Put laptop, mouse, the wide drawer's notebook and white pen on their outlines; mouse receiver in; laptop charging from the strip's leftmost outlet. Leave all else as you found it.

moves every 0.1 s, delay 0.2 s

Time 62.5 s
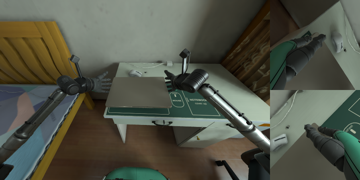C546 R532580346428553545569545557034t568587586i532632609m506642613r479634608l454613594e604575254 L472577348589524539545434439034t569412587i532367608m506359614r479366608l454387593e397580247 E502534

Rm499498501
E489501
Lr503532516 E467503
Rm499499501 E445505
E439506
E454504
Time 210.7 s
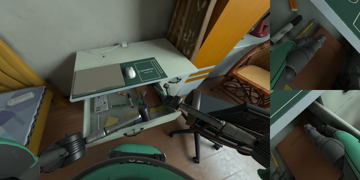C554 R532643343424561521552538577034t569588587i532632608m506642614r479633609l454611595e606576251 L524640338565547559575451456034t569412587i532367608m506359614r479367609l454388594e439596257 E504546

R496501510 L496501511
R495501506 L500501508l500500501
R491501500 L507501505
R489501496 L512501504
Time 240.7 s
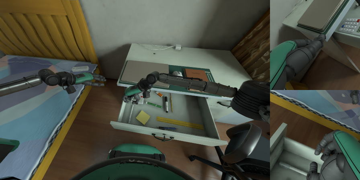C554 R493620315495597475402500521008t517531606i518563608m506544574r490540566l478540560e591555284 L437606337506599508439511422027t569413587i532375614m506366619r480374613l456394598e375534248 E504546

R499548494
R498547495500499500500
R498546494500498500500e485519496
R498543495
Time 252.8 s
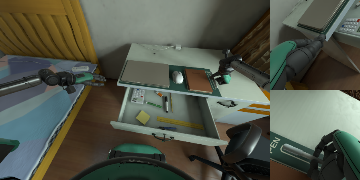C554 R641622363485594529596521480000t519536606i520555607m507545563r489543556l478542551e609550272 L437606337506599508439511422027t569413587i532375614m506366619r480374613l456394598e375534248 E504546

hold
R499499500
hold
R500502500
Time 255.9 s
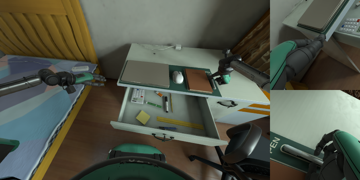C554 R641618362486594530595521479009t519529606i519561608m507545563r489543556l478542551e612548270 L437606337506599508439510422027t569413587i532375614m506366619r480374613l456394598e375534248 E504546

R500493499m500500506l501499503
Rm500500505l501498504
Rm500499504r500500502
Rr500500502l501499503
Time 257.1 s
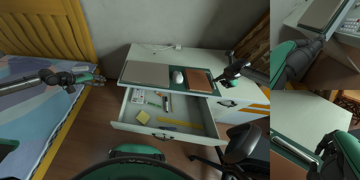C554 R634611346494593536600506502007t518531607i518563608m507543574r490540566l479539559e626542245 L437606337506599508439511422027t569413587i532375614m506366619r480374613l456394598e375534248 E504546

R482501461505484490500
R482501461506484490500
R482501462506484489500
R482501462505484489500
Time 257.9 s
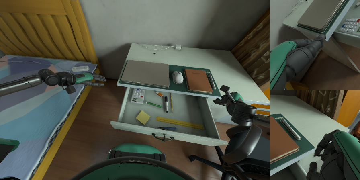C554 R619612314504586550586472543007t518531607i518563608m507543574r490540566l479539559e630525220 L437606337506599508439511422027t569413587i532375614m506366619r480374613l456394598e375534248 E504546

R482500462506484489500e498487487
R482501462506484489500
R483501462506484489500
R483501462506484489500
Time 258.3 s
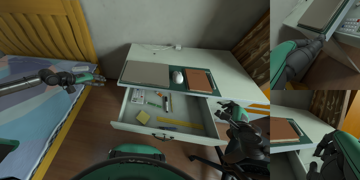C554 R612612298505581558569455557007t518531607i518563608m507543574r490540566l479539559e629520215 L437606337506599508439511422027t569413587i532375614m506366619r480374613l456394598e375534249 E504546

R484501462506484488500
R483501462506484488500
R483502462506484489500
R482504463507484490500
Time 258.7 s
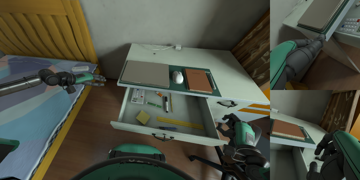C554 R606611283504575566546440565007t518531607i518563608m507543574r490540566l479539559e629519214 L437606337506599508439511422027t569413587i532375614m506366619r480374613l456394598e375534249 E504546

R479509463508489493500
R476515464509495496500
R475521466510498499500
R476527470511499500500
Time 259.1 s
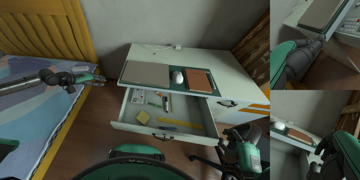C554 R597614267500568574527429565007t518531607i518563608m507543574r490540566l479539559e630528218 L437606337506599508439511422027t569413587i532375614m506366619r480374613l456394598e375534249 E504546

R481536482509500500500
R486544495507500500500e483558506
R490548503505500500500e480551497
R492547504504500500500e478545490
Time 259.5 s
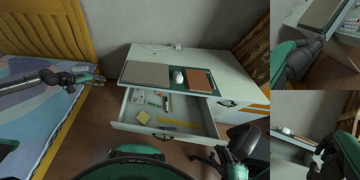C554 R589625257500557582526420555007t518531607i518563608m507543574r490540566l479539559e625554223 L437606337506599508439511422027t569413587i532375614m506366619r480374613l456394598e375534249 E504546

R494539507504501500500e480535490
R497530510e483525492
R500518514e491512496
R503508517500500499500e497503500
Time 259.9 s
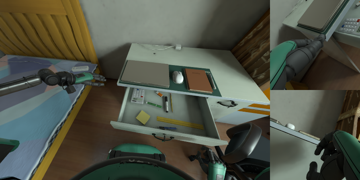C554 R585643259500550586526417549007t518531607i518563608m507543574r490540566l479539559e617569219 L437606337506599508439511422027t569413587i532375614m506366619r480374613l456394598e375534248 E504546

R503503518
R503501517
R503500517
R505501524i499502502
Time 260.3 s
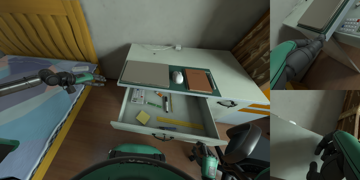C554 R586647266500550587526416548006t518531607i518561607m507543574r490540566l479539559e616570220 L437606338506599508439511422027t569413587i532375614m506366619r480374613l456394598e375534249 E504546

R507503535500501500500
R508504543i499505504
R509504546500502501500i498505504
R509503546500502501500i498506504
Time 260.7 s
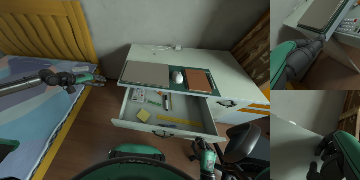C554 R588647274501548588526415546005t518531607i519559605m507543574r490540566l479539559e617570223 L437606338506599509439511422027t569413587i532375614m506366619r480374613l456394598e376534249 E504546

R509503546500502500500
R509503546500502500500
R510503546i499506504
R510502546499502501500
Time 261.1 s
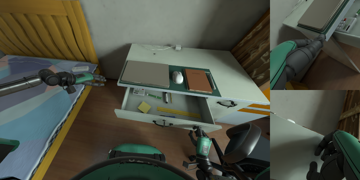C554 R590647290503546589527414544006t518531607i518561607m507543574r490540566l479539559e615572227 L438606338506599509439511422027t569413587i532375614m506366619r480374613l456394598e376534249 E504546

R510503546500503501500
R510503545i498505502e494506518
R510503545500502500500i498504502e494505519
R510502546500502500500
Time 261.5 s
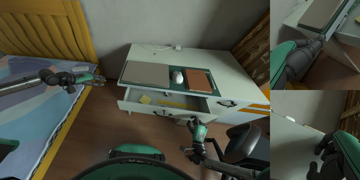C554 R593648306505544590528413541007t518531607i518563609m507543574r490540566l479539559e613575232 L437606338506599509439511422027t569413587i532375614m506366619r480374613l456394598e376534249 E504546

R510502546500502501500
R510502544499502501500
R509502538499502501500
R508502531
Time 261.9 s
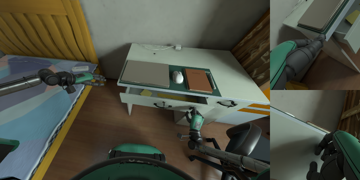C554 R596648321507541591529412538007t518531607i518563608m507543574r490540566l479539559e609578239 L437606338506599509439511422027t569413587i532375614m506366619r480374613l456394598e375534249 E504546

R507502527499501501500i499503501
R506502526
R504502523499500501500e490508502
R505502518i499502502e490511490
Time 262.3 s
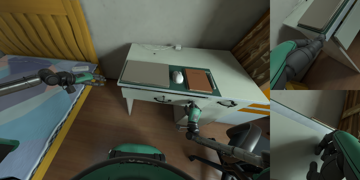C554 R597648332508540591529412537007t518531607i518563608m507543574r490540566l479539559e605580243 L437606338506599509439511422027t569413587i532375614m506366619r480374613l456394598e376534249 E504546

Re494508489
R504502507498500500500
R503501506
Ri499502501
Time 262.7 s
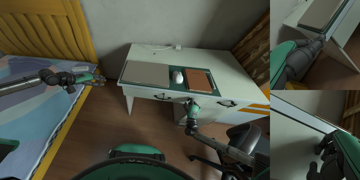C554 R598649336508540591529411536007t518531607i518563608m507543574r490540566l479539559e602584239 L437606338506599509439511422027t569413587i532375614m506366619r480374613l456394598e375534249 E504546

hold
R503501507
hold
Ri499502502
hold
Ri499502502
hold
R503502507498501500500
R504502508497502496500
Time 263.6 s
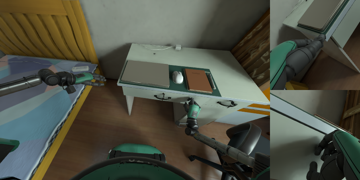C554 R598649336508540591529411536006t518531607i518562608m507543574r490540566l479539559e602584239 L437606338506599509439511422027t569413587i532375614m506366619r480374613l456394598e375534249 E504546

R505502510496502491500
R506502511495502489500
R505502511495503489500
R505501511495502492500
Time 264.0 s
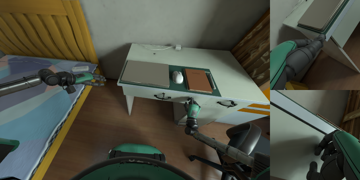C554 R599649337515541590520409537006t518531607i518562608m507543574r490540566l479539559e602584240 L437606338506599509439511422027t569413587i532375614m506366619r480374613l456394598e375534249 E504546

R505501512496501495500
R504501512
R504502512i499503502
R503502512
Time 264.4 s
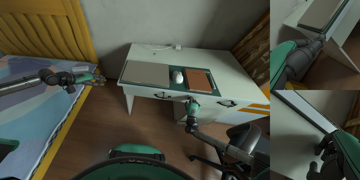C554 R601649339521542589513409540006t518531607i518562608m507543574r490540566l479539559e602584241 L437606338506599509439511422027t569413587i532375614m506366619r480374613l456394598e375534249 E504546

R503501512
R503501512i499503502
R504501513
R504502515
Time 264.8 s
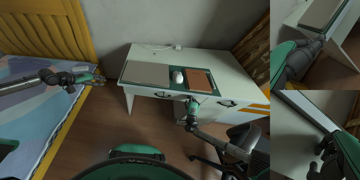C554 R601649341521541589513409539006t518531607i518561607m507543574r490540566l479539559e601584242 L437606338506599509439511422027t569413587i532375614m506366619r480374613l456394598e375534249 E504546

R501502502500500500500
R501502501498500501500i498506504
hold
hold
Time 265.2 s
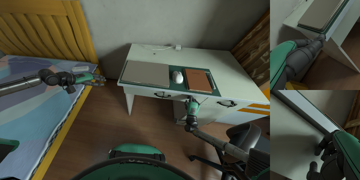C554 R601649340520540589513409539007t518531607i518563609m507543574r490540566l479539559e601584241 L437606337506599508439511422027t569413587i532375614m506366619r480374613l456394598e375534248 E504546

hold
hold
R499498490t500499500i499503501 L515501498500504499500i501490492m500502501r500503502l500502502
R496494477498501501500t499493501i498510500 L530501494501508499500i501494495m500503502
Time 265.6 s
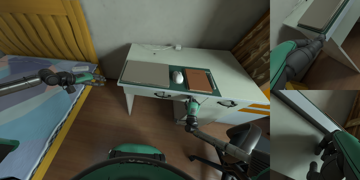C554 R601649340520541589513409540007t518531607i518563609m507543574r490540566l479539559e601584241 L437606338506599509439511422027t569413587i532375614m506366619r480374613l456394598e375534249 E504546

R492484471497503503500t499493500i499507499 L538501492501509498500i500499498l500502501
R490470475497506506500i500503498 L537501491501509498500i501493493r500502501l500500499
R488457483495510509500 L536501491501510498500t498498500i500496496m500506503r501507503l501503502
R487448490494513512500 L536502491501510498500t496497499i500501500m500513506r502513506l503509505
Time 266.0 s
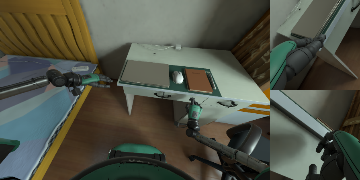C554 R598642330523546586519411542018t517525607i517571609m507543574r490540566l479539559e610578232 L451606335510599509430513430027t569413587i532372612m506369621r480377615l456396600e377538253 E504546

R486444494494514513500 L536502492500509498500t496497499i499509505m500520508r502520508l504513506
R487445495494513513500e517475496 L537502492500509498500i499507503m500520506r502520506l503511504
R490451501493513513500e512481503 L537501492501510498500t503502501i500499498m500488494r498487494l497492496
R494459507493514513500 L537501492501510498500
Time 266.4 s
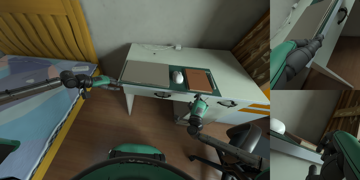C554 R594621326529558576542421544017t517524607i517570608m507543574r490540566l479539559e619567227 L466607331513599508422515440011t565409586i531378616m506389629r482397623l459408605e380544259 E504546

R498472511493514513500 L536501492501509498500i500499499
R501483513493514513500 L536501492501509498500t501501500m500494497
R503490516493514513500 L537501492501509498500l500499499e515513518
R504493518494514513500 L537501492501510498500e516512519
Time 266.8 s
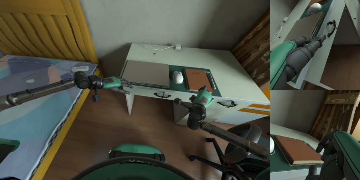C554 R593609329531571563564435542017t517524607i517570608m507543574r490540566l479539559e619565230 L482608328517598507414518451024t569412587i531376614m506370621r480377615l456396600e385551265 E504546

R506494520494514512500 L536501492501510498500
R507496521493514512500 L536501492501509498500
R508496523493514513500 L536501492501509498500
R508497523493514513500 L536501492501509498500
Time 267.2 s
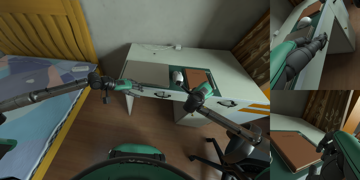C554 R595607336528582550582452533017t517524607i517570608m507543574r490540566l479539559e614572238 L497609324520598506409521464024t569412587i531377614m506369621r480377615l456396600e392556273 E504546

R508497523493513513500e483508528 L537501492501510498500
R508498523493513513500e483505530 L537501492501510498500
R509498523493514513500 L536501492501509498500
R509498522493514512500 L536501492501509498500
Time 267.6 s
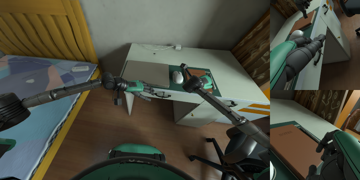C554 R598607346520591536594472519017t517524607i517570608m507543574r490540566l479539559e607576249 L512609321523597504405523477024t569412587i531377614m506369621r480377615l456396600e402562280 E504546

R509497522493514512500 L536501492501509498500
R508497523493514513500 L536501492501509498500
R508497523494514513500 L536501492501509498500e529505514
R508498521494513512500 L534501492501509498500
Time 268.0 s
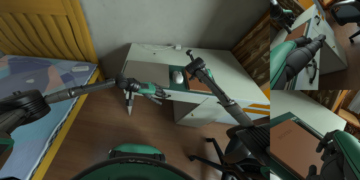C554 R601606355509597523600491502017t517524607i517570608m507543574r490540566l479539559e598576263 L527610318526597502404526490024t569412587i531377614m506369621r480377615l456396600e414566286 E504546

R505499513496508507500 L522500495501506498500
R502499504
hold
hold
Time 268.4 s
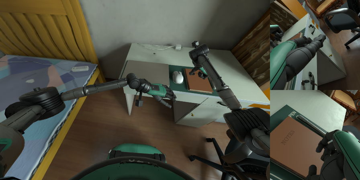C554 R603606360500599516599502490017t517524607i517570608m507543574r490540566l479539559e592572271 L537610315528596500404528499024t569412587i531377614m506369621r480377615l456396600e422567289 E504546

L500500500
hold
hold
hold
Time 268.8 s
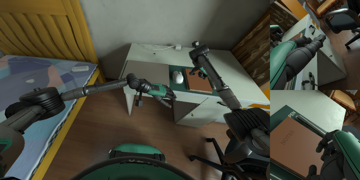C554 R603606360500599517599501490017t517524607i517570608m507543574r490540566l479539559e592572271 L537610316528596500404528499024t569412587i531377614m506369621r480377615l456396600e422567289 E504546

hold
R501500500 B501500500
R501500500 B504501502
B509502504
B515503507
B520503509
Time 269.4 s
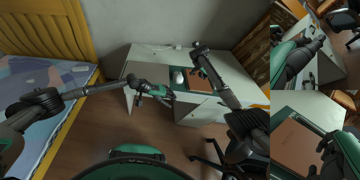C554 R603606360500599517599501490017t517524607i517570608m507543574r490540566l479539559e592572272 L537610316528596501404528499024t569412587i531377614m506369621r480377615l456396600e421567290 E504546

B524504511
B528505513
B531507515
B534507516
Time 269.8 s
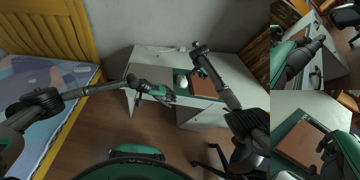C554 R603606360500599517599501490017t517524607i517570608m507543574r490540566l479539559e592572272 L537610316528596501404528499024t569412587i531377614m506369621r480377615l456396600e421567290 E504546

B537508517
B540508518
B541508519
B542508520
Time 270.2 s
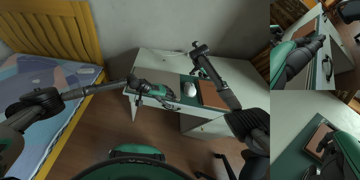C554 R603606360500599517599501490017t517524607i517570608m507543574r490540566l479539559e592572272 L537610316528596501404528499024t569412587i531377614m506369621r480377615l456396600e422567290 E504546

B542508520
B541508519
B540508518
B539508518
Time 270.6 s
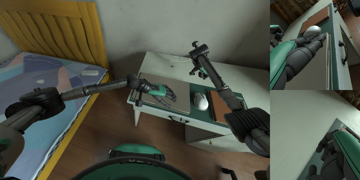C554 R603606360500599517599501490017t517524607i517570608m507543574r490540566l479539559e592572271 L537610316528596500404528499024t569412587i531377614m506369621r480377615l456396600e422567289 E504546

B536508517
B533507516
B530506514
B527505513
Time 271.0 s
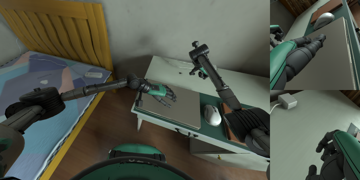C554 R603606360500599517599501490017t517524607i517570608m507543574r490540566l479539559e592572271 L537610316528596500404528499024t569412587i531377614m506369621r480377615l456396600e422567289 E504546

B522504510
B517503508
B512502506
B508501504
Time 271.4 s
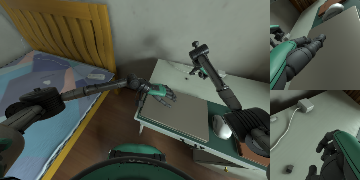C554 R603606360500599516599501490017t517524607i517570608m507543574r490540566l479539559e592572271 L537610315528596500404528499024t569412587i531377614m506369621r480377615l456396600e422567289 E504546

hold
hold
hold
hold
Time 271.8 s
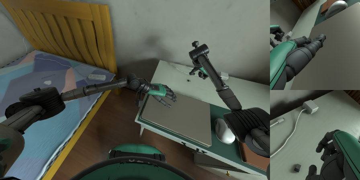C554 R603606360500599517599501490017t517524607i517570608m507543574r490540566l479539559e592572271 L537610316528596500404528499024t569412587i531377614m506369621r480377615l456396600e422567289 E504546

hold
hold
E496500
E477498
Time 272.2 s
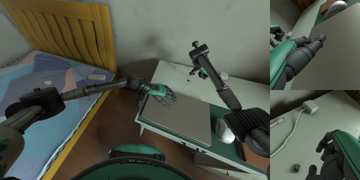C554 R603606360500599517599501490017t517524607i517570608m507543574r490540566l479539559e592572271 L537610316528596500404528499024t569412587i531377614m506369621r480377615l456396600e422567289 E504546

E446496
E411493
E385491
E375490
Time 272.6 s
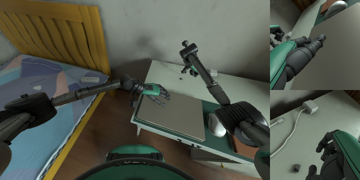C553 R580606375498599517600501507017t517524607i517570608m507543574r490540566l479539559e584573286 L522610320527596505406528483024t569412587i531377614m506369621r480377615l456396600e413567275 E494545

E382491
E407493
E442496
hold
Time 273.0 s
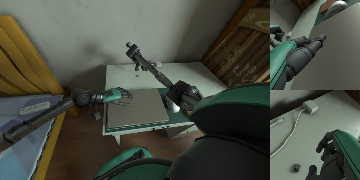C549 R497607394490599513583501556017t517524607i517570608m507543574r490540566l479539559e546574319 L475611318521596518427528438024t569412587i531377614m506369621r480377615l456396600e403568224 E464542

hold
hold
hold
hold
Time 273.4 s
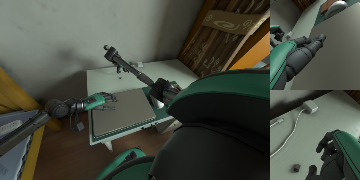C548 R487607393489599512579501561017t517524607i517570608m507543574r490540566l479539559e540574321 L470612316520596519431528433024t569412587i531377614m506369621r480377615l456396600e404568217 E460542

hold
R494513502495500496500
R488526503491499492500
R486531503491499492500
R490528502494500494500
R496524501497500496500
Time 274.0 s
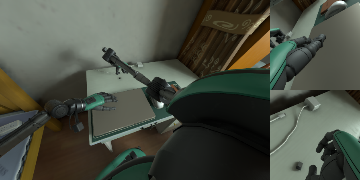C548 R484614394496600504579501561017t517524607i517570608m507543574r490540566l479539559e531571322 L470612316520596519431528433024t569412587i531377614m506369621r480377615l456396600e403568218 E460542

R499520500
R501512500
hold
hold
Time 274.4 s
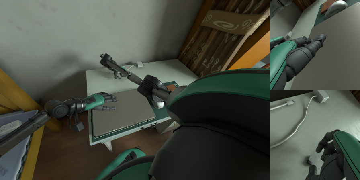C548 R483624394501600500579499561017t517524607i517570608m507543574r490540566l479539559e525570321 L470612316520596519431528433024t569412587i531377614m506369621r480377615l456396600e404568218 E460542

hold
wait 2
R499499499
hold
hold
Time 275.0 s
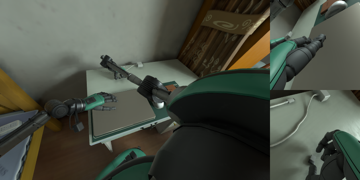C548 R483624394501600500579499561017t517524607i517570608m507543574r490540566l479539559e526571321 L470612316520596519431528433024t569412587i531377614m506369621r480377615l456396600e404568217 E460542

R500499500
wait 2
R500502500
R500504500500501500500
R500504500
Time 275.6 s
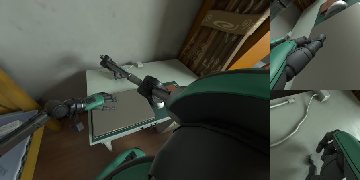C548 R483625394500600500579499561017t517524607i517570608m507543574r490540566l479539559e526571321 L470612316520596519431528433024t569412587i531377614m506369621r480377615l456396600e404568217 E460542

R500504500
R501504500
R501504500
R500504500
